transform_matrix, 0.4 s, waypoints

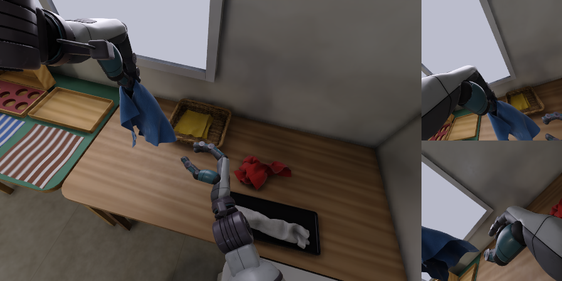R 731 -20 224, 15 98 -10, 99 -15 -1, 37, tips 21 29 153, 30 87 154, 6 87 154. L 694 113 480, 25 -3 -97, -89 -40 -22, 0, tips 21 -47 154, 29 -64 155, 6 -61 154. Base. Camera 441 -191 777, 54 22 -81, 46 -89 7
right matrix: 0.020 0.989 0.149 0.731 0.094 -0.150 0.984 -0.020 0.995 -0.006 -0.096 0.224; gripper: 0.037; thumb: 0.021 0.029 0.153; index: 0.030 0.087 0.154; middle: 0.006 0.087 0.154
left matrix: 0.385 -0.889 0.247 0.694 -0.914 -0.404 -0.028 0.113 0.125 -0.215 -0.969 0.480; gripper: 0.000; thumb: 0.021 -0.047 0.154; index: 0.029 -0.064 0.155; middle: 0.006 -0.061 0.154
base: 0.000 0.000 0.000

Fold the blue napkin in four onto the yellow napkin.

right gripper: 0.038
left thumb: 0.023 -0.065 0.148; index: 0.029 -0.051 0.150; middle: 0.006 -0.058 0.152
